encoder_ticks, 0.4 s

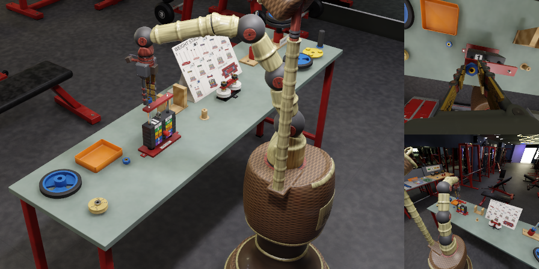R joints -25 15 7 82 0 75 -165, 573 251 271, 0 0 -100, 17 -99 0, 30. Torso joints 97. Base. Camera -686 1803 1463, 44 -69 -57, -84 -54 1
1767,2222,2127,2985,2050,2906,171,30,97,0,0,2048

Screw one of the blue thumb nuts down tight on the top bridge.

1768,2220,2130,2989,2050,2899,167,25,97,0,0,2048
